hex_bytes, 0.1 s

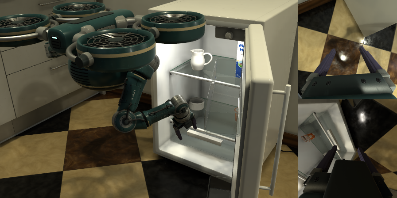R 140 775 1254, 20 85 49, -82 42 -38, 69. L -258 721 1783, 45 89 1, 45 -21 -87, 80. Camera 1149, -2 44 90, 100 4 0

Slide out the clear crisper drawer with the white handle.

7BF7B98988A97FB7A16CC800800800800800800000
